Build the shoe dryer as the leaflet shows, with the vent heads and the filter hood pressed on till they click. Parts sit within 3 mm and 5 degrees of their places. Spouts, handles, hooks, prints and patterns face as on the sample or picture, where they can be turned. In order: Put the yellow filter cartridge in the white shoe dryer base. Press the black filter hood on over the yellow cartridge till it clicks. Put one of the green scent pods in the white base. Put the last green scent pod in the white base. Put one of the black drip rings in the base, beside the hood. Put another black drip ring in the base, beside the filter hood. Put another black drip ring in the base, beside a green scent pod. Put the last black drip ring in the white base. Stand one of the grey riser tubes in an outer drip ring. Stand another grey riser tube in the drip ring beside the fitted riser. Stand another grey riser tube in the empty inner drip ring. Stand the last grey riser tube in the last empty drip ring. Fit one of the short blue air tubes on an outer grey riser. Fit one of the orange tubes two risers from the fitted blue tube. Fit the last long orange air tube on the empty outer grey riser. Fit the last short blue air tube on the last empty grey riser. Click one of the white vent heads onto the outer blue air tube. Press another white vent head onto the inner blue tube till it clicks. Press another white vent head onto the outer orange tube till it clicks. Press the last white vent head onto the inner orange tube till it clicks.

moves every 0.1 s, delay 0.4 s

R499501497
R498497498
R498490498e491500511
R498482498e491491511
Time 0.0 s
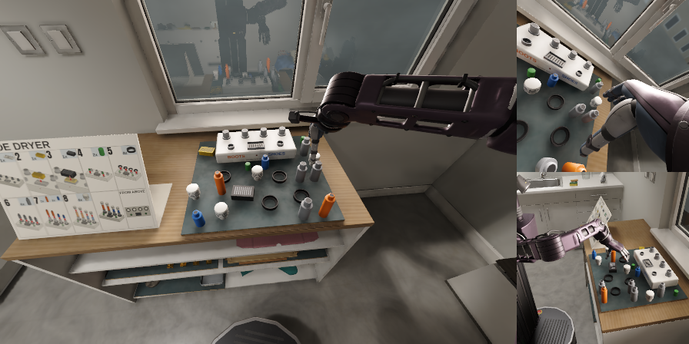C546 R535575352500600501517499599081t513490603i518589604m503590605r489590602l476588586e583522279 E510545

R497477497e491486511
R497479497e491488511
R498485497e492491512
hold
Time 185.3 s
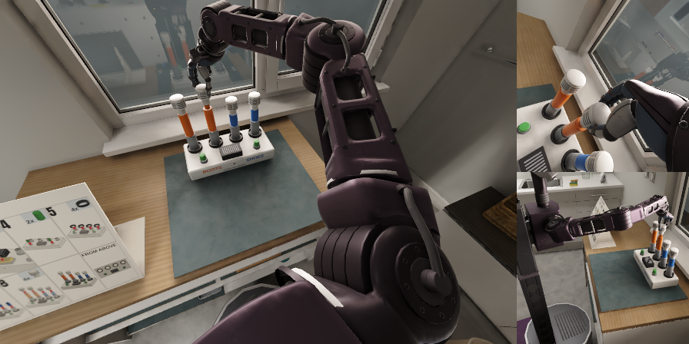C552 R456571389498600499422500563032t513516604i519562605m506561605r491536547l482535542e530529331 E463551

hold
hold
R501510497
R502512498
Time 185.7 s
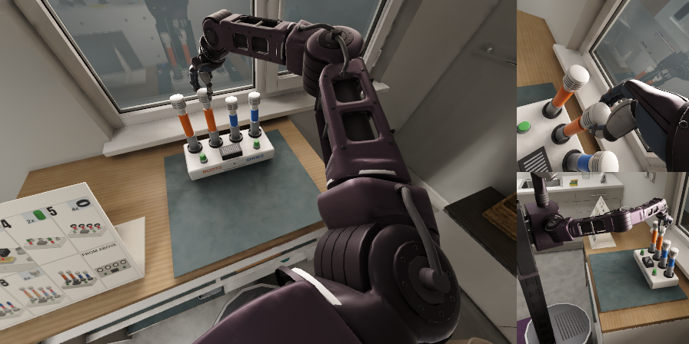C552 R456574390498600499422499563032t513516604i519562605m506561605r491536547l482535542e530530332 E463551

R502515498
R502516498
R502513498
hold
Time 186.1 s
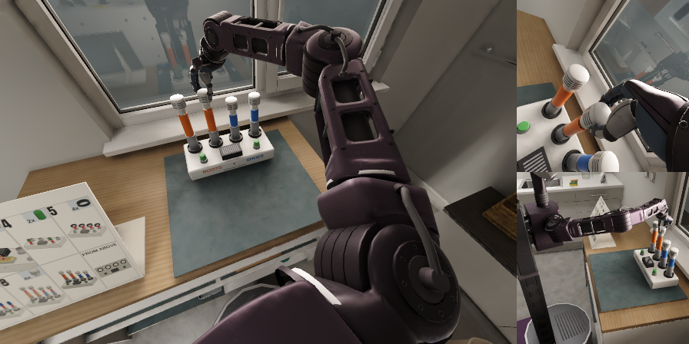C552 R456575390498600499422499563032t513516604i519562605m506561605r491536547l482535542e530531332 E463551

R501511497
R501509496
R501507495
R501506495
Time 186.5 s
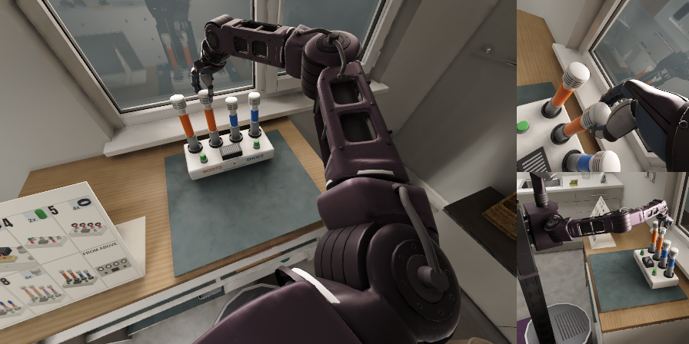C552 R456576391497600500422498563032t513516604i520562605m506561605r491536547l482535542e529532333 E463551

hold
hold
R501504496t502520495i499490498m499490497
R501502496t500499500i500499500m500499500
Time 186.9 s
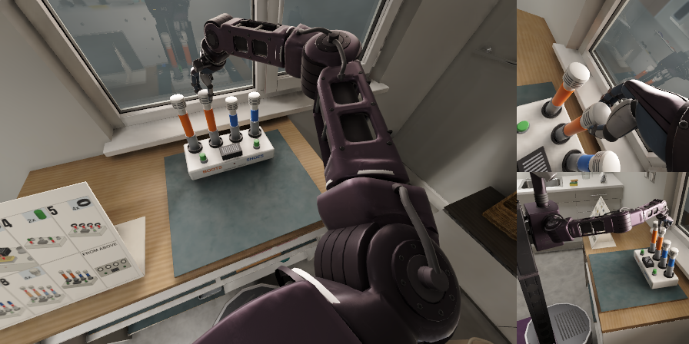C552 R456576390498600499422499563032t513516604i519562605m506561605r491536547l482535542e530531332 E463551

Rt500498500i500502500m500502500
R501501495t500497500i500504500m501504500
R501499494t500491499i500511500m500511500r500500501l500500501
R501495494t500482499i500519500m500519500r500497503l500498504
R502487494t500488500i500513500m500513500r500498505l500499503e483500500
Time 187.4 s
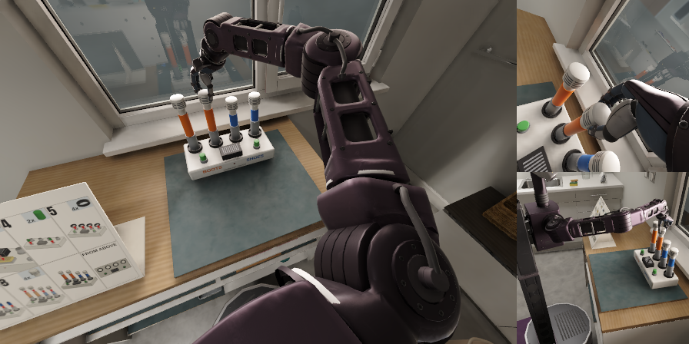C552 R456576390498600499422499563036t513513605i520562605m505561605r491536547l482535542e530531331 E463551

R505478493t500495500i500505500m500506500r500499503l501498503
R520475488501501500500r500500502l501500504
R537477481500502499500r500500502
R550482477500503499500t500501500i500499500
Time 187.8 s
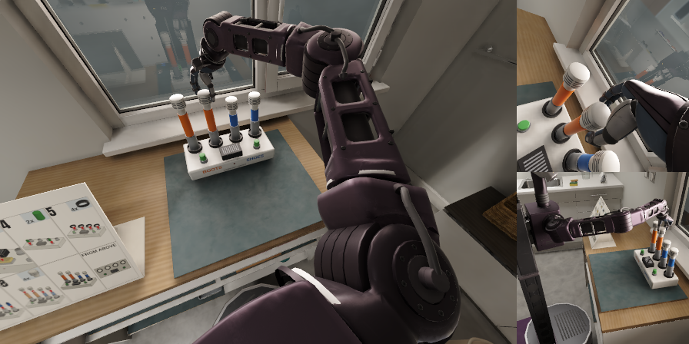C552 R456574390499600499422500563067t513499604i520580606m506578605r491533550l481533545e530530331 E463551

R553485476500504499500r500500502
R554489476500504499500r500500502l500500501
R554492476500504499500e541508488
R553495476500503499500r500500502e538511487
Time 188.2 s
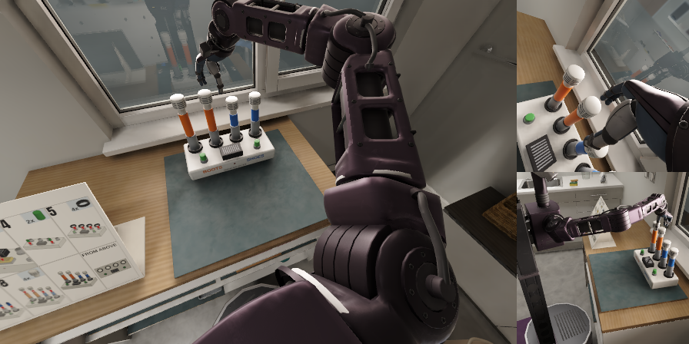C552 R468565385499600499424499565066t512500604i520579606m506578605r491534553l482533549e543525328 E463551

R550499477500502499500e534515487
R538506482e523515491
R524510487499501499500
R511509492
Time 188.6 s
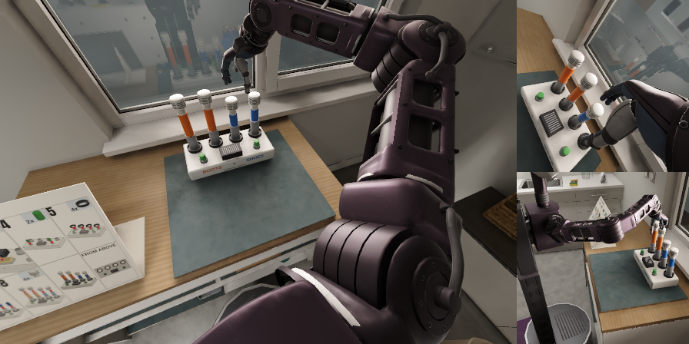C552 R489561377499600501427499568065t512500604i520578606m506578605r491533555l482533550e564528322 E463551

hold
hold
R500500497
hold
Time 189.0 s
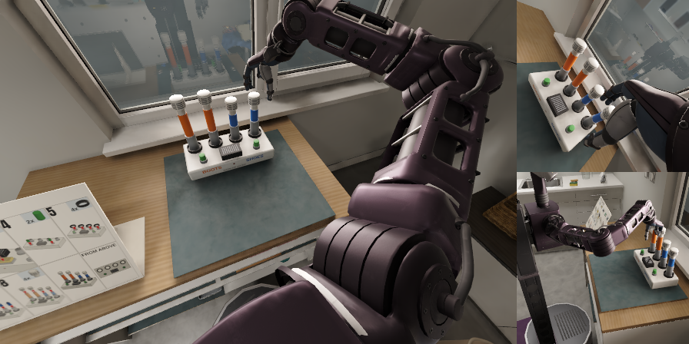C552 R500564373499600500428499570065t512500604i520578606m506578605r491533556l482533550e573533317 E463551

hold
hold
hold
hold
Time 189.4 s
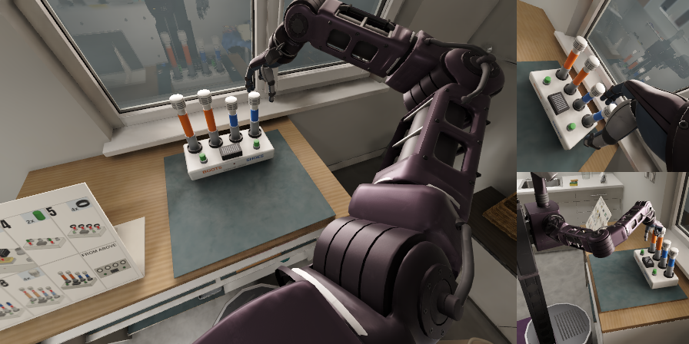C552 R500564373500600500428500570065t512500604i520578606m506578605r491533556l482533550e574533317 E463551

hold
hold
hold
hold
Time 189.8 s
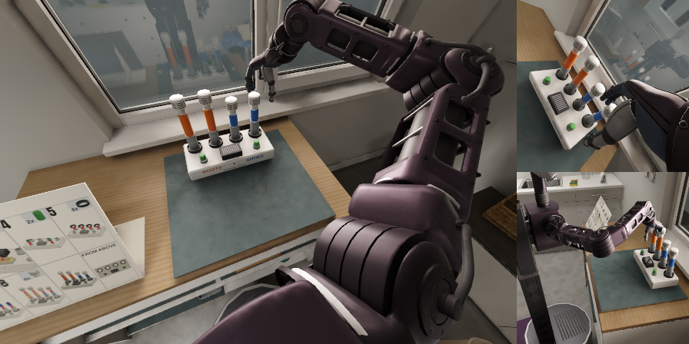C552 R500564373500600500428500570065t512500604i520578606m506578605r491533556l482533550e574533317 E463551

done
